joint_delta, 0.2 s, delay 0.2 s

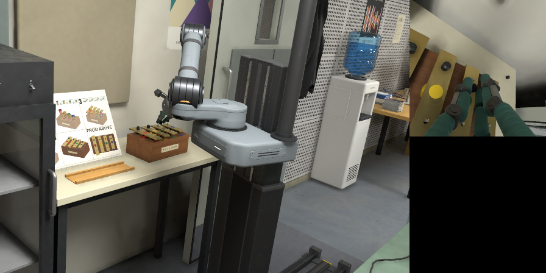R joints 12 111 48 123 -18 -51 110, 30 -524 153, -7 -78 -62, -5 -61 79, 17. Torso joints 796. Base. Camera 944 1162 690, -54 -79 -30, -84 53 12

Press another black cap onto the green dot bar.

R519463528453505520504490 B500500500
